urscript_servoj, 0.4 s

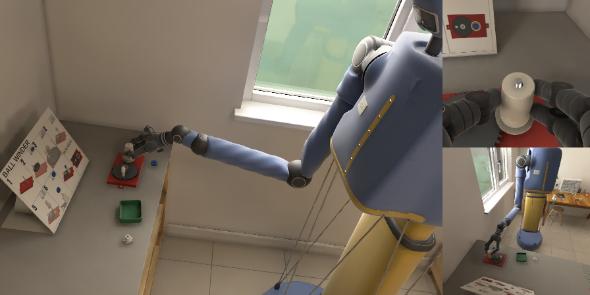R joints 9 1 9 94 8 -48 87, 912 -403 88, 79 -22 -57, -27 -96 0, 30, tips 0 -27 176, 15 25 178, -15 27 178. Torso joints 885. Base. Camera 724 1002 1237, -11 -78 -61, -99 3 14
servoj([0.1614, 0.0181, 0.1548, 1.6381, 0.1458, -0.8354, 1.5247])
rq_move(205)
set_thumb([0.000, -0.027, 0.176])
set_index([0.015, 0.025, 0.178])
set_middle([-0.015, 0.027, 0.178])
set_torso([0.885])
set_base([0.000, 0.000, 0.0000])

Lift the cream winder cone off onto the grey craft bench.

servoj([0.1877, 0.0326, 0.1380, 1.7413, 0.1793, -0.9664, 1.5043])
rq_move(230)
set_thumb([0.000, -0.010, 0.171])
set_index([0.015, 0.013, 0.174])
set_middle([-0.015, 0.014, 0.174])
